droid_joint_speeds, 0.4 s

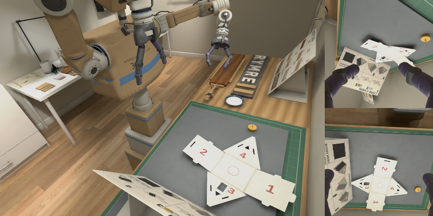R joints 159 19 -126 94 -84 61 57, 334 -236 1265, 0 0 -100, 0 100 0, 126, tips 0 -74 146, 0 74 147. L joints 101 53 -88 107 -54 24 10, 424 154 1111, 13 -69 -71, 86 44 -26, 57, tips 0 37 146, 0 -37 146. Torso joints 550. Base. Camera 690 -665 1529, -50 62 -61, 84 53 -14

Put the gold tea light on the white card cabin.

[0.00, 0.00, 0.00, 0.00, 0.00, 0.00, 0.00, 0.00, 0.000, 0.000, 0.000, 0.000, 0.000, 0.000, -0.36, 0.14, 0.16, 0.14, 0.31, -0.28, 0.87, 0.55, 0.000, 0.000, 0.000, 0.000, 0.000, 0.000, 0.000, 0.000, 0.000, 0.000]
